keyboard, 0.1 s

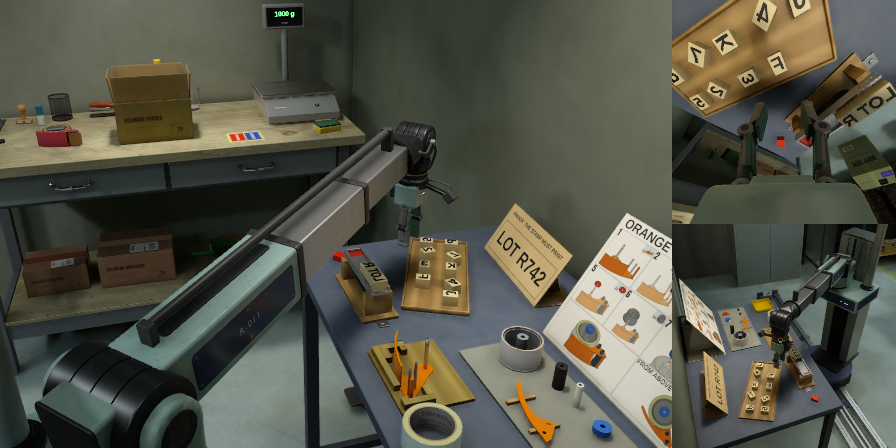R 168 643 1252, 0 100 0, -53 0 -85, 44. Base. Camera 773, 0 44 90, 100 0 0

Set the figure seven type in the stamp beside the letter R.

> d16 f5 w12 q9
